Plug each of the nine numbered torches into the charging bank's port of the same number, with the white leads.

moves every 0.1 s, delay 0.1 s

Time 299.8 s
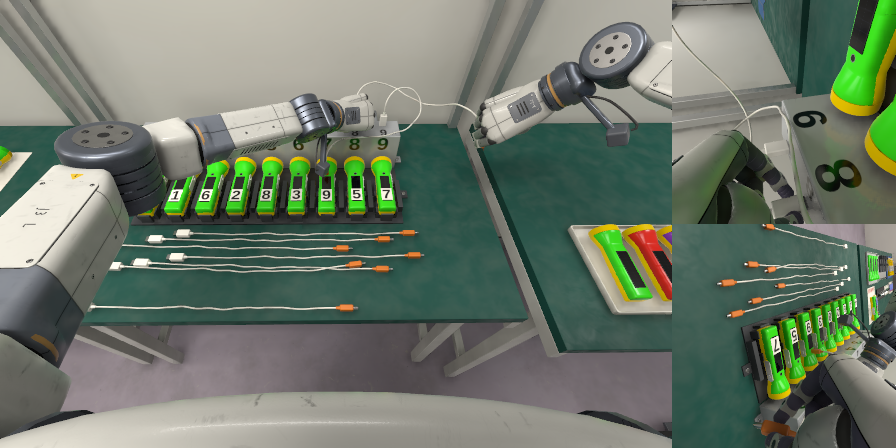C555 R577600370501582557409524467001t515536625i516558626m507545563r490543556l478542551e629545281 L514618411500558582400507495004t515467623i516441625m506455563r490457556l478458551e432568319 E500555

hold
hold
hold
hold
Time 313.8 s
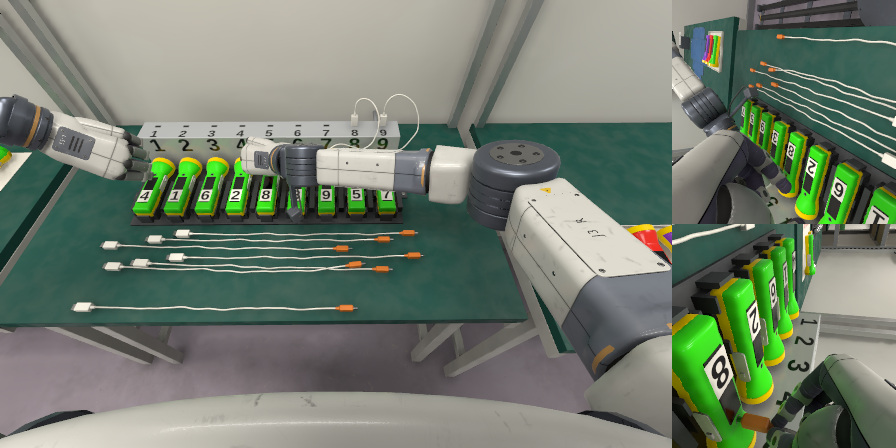C555 R460627384497562578400494501000t516540623i517551624m507543568r490540560l479539554e559575316 L412596347500580560407478529014t515473624i516433626m506456574r490460566l479461559e361547253 E500555

Rm500500497r500501497l500501498
Rt501509497i502490496m500500497l500501498
R501502500t501510497
R502505500i502489496m500501498r499501499l500501499
R502508500t500507498i501492497
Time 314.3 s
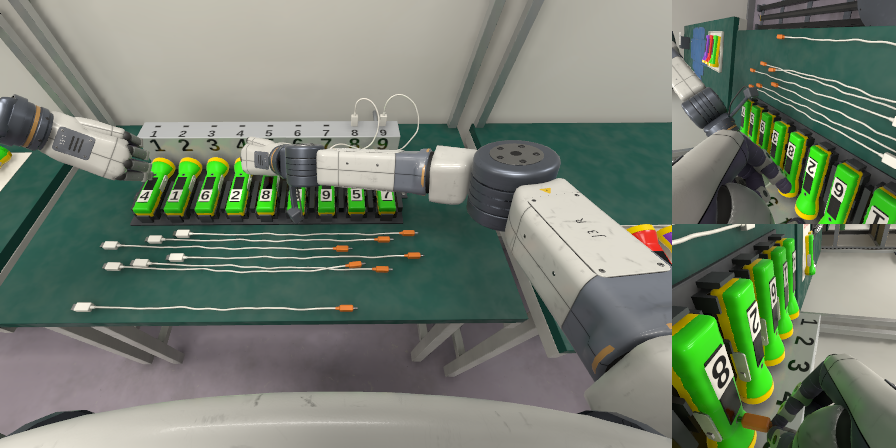C555 R460627384497562578400494501000t516541623i517551624m507544564r491541557l479540552e559575316 L412596347500580560407478529014t515473624i516433626m506456574r490460566l479461559e361547253 E500555

R503511500t501509497i502489496l500501499
R504514501499500499500t501511496i502487495m500501499r500501499
R504517501t502513495i503485494
R504518501r500502499
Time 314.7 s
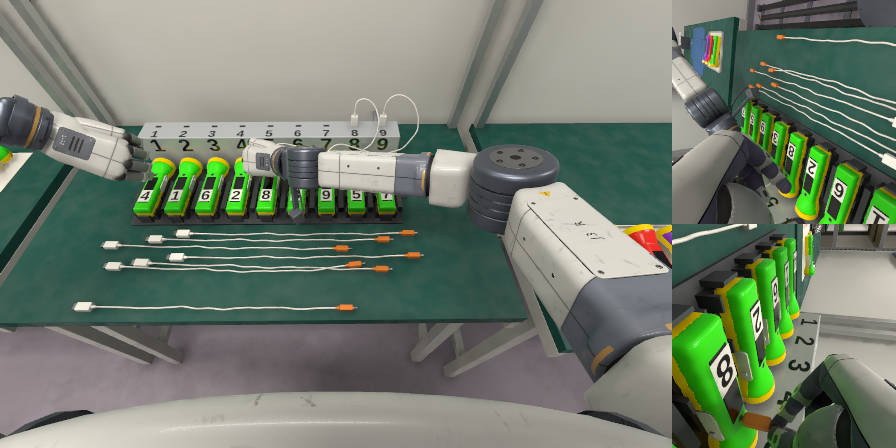C555 R461628384497561579400494500000t515541623i517551625m507545563r490542556l478542551e559576316 L412596347499580560407477529014t515473624i516433626m506456574r490460566l479461559e361548254 E500555

Rt502514495
hold
hold
Ri499486493
hold
